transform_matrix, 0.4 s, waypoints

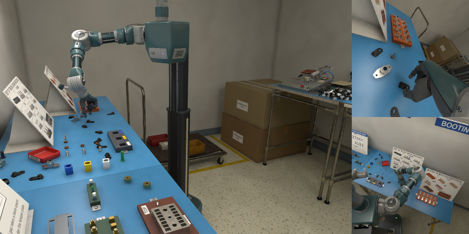R 415 -243 950, 0 1 -100, -87 -49 0, 20, tips 15 22 125, 15 71 126, 7 44 74, -10 40 66, -22 39 59. Base. Camera 1176 1066 1389, -72 -62 -30, -65 76 1
matrix: 0.489 -0.872 -0.002 0.415 -0.872 -0.489 0.008 -0.243 -0.008 -0.003 -1.000 0.950; gripper: 0.020; thumb: 0.015 0.022 0.125; index: 0.015 0.071 0.126; middle: 0.007 0.044 0.074; ring: -0.010 0.040 0.066; little: -0.022 0.039 0.059
base: 0.000 0.000 0.000

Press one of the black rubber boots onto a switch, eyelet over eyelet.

matrix: 0.631 -0.776 0.006 0.415 -0.776 -0.631 -0.003 -0.244 0.006 -0.003 -1.000 0.947; thumb: 0.016 0.022 0.124; index: 0.016 0.071 0.126
